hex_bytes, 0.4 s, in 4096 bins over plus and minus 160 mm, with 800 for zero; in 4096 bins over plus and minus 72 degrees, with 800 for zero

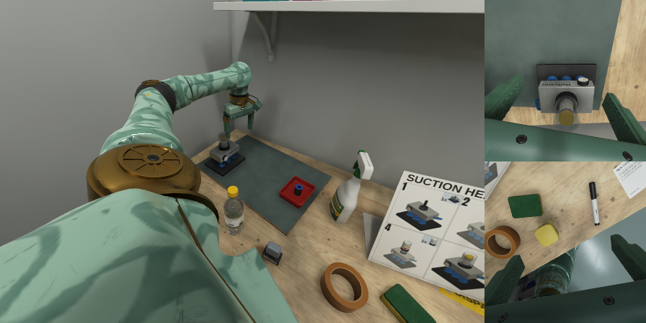R 454 321 -12, 0 100 0, 55 0 -84, 110. L -12 385 643, 0 100 1, -80 0 -60, 100. Base. Head 62 41. Camera 618, 0 65 76, 100 0 0

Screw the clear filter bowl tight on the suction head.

8008008008008008000008A77D17E78088037FF163800800800800800
